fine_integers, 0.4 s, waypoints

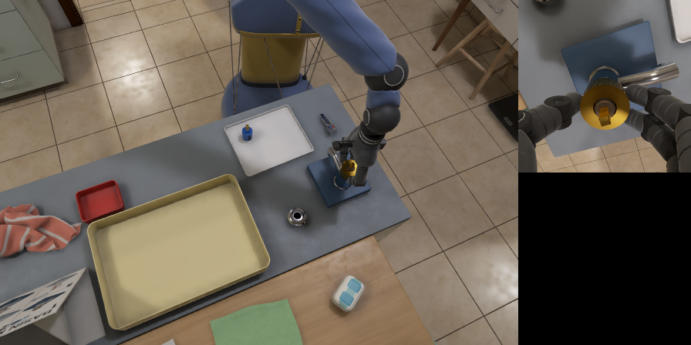R 791 153 927, 0 0 -100, -100 -2 0, 45, tips 0 -35 177, 15 32 178, -15 33 177. Camera 1245 -154 1872, -42 4 -90, 2 100 4
79085,15294,92659,-22423,21989,-49,4516,0,-3521,17723,1517,3236,17818,-1517,3253,17730

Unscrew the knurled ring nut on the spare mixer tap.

79000,15469,92705,-29642,10044,-94,3040,0,-2907,17592,1517,3029,17770,-1517,3022,17756
